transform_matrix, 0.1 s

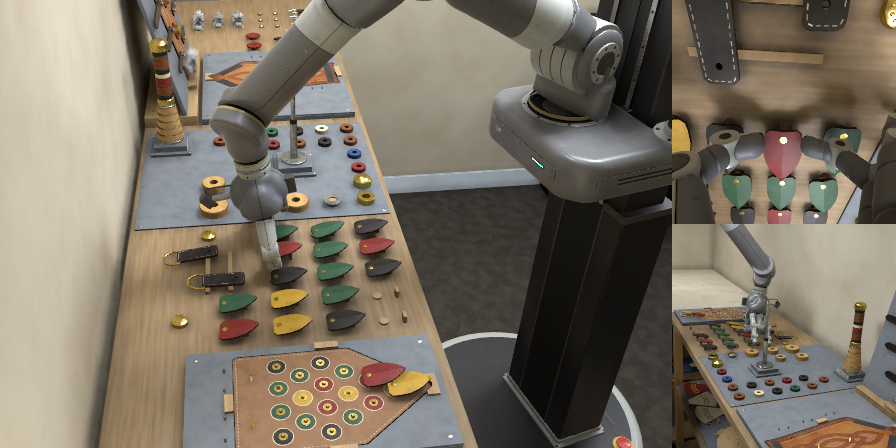R 577 -88 23, -15 4 -99, -22 -97 0, 34, tips 0 -31 157, 30 114 166, 0 27 160, -30 120 161. Base. Camera 864 953 861, -30 -75 -59, -93 36 2
matrix: 0.964 -0.222 -0.146 0.577 -0.219 -0.975 0.036 -0.088 -0.150 -0.003 -0.989 0.023; gripper: 0.034; thumb: 0.000 -0.031 0.157; index: 0.030 0.114 0.166; middle: 0.000 0.027 0.160; ring: -0.030 0.120 0.161
base: 0.000 0.000 0.000

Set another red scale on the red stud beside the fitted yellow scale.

matrix: 0.964 -0.222 -0.146 0.576 -0.220 -0.975 0.032 -0.069 -0.150 0.001 -0.989 0.050; gripper: 0.031; thumb: 0.000 -0.029 0.157; index: 0.030 0.120 0.161; middle: 0.000 0.025 0.160; ring: -0.030 0.117 0.164
